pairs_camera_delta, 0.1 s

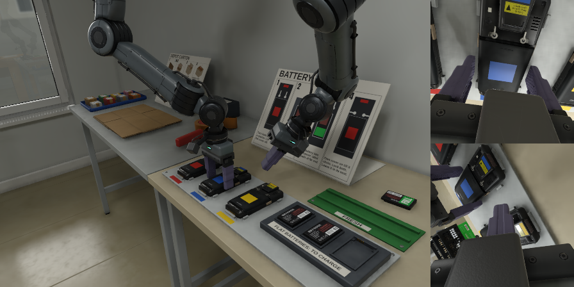R 145 58 892, -52 71 48, 86 40 33, 0. L 13 103 930, 8 91 40, 57 28 -77, 76. Base. Camera 489, -8 -92 -40

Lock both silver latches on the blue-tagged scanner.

R: position x=+0 y=+0 z=+0 grip=+1 | L: position x=+0 y=-2 z=-1 rotation rx=+0.0 ry=+0.0 rz=-0.1 grip=+5 | base forward=+0 left=+0 turn_left=+0.0
